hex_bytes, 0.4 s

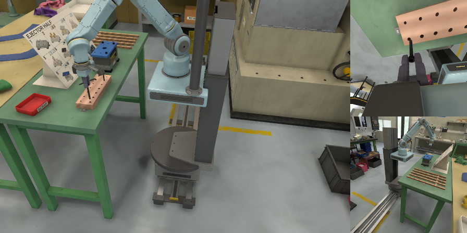R -376 648 1005, 0 100 0, 13 0 99, 12. Base. Camera 1597, 3 63 78, 100 -4 0

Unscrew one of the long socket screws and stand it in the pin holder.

7F47C686B80680D800E71800800800
